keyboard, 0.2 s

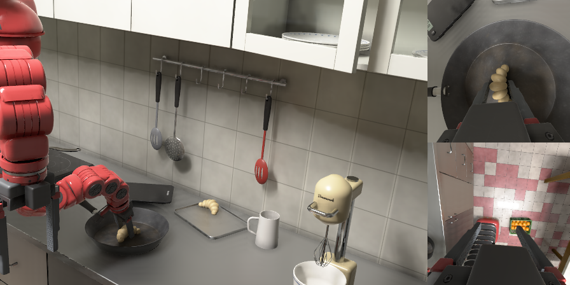R -268 448 702, 0 100 0, -58 0 -81, 80. L -237 833 1488, 9 89 45, 79 21 -57, 42. Camera 862, 2 32 95, 100 -7 0

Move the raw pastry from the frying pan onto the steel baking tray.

L> w1 x3
